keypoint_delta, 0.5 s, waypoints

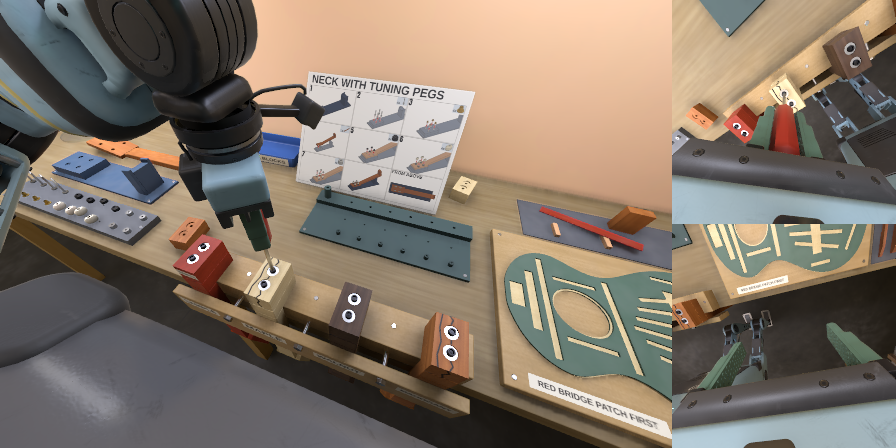R 403 145 -38, 0 100 0, 94 0 -34, 110. L -99 237 201, -1 100 1, 36 1 -93, 26. Base. Head 20 48. Camera 447, 0 74 67, 100 0 0

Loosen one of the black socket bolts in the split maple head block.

R500500500 L500502500503500535498500461 B500500500 E500500
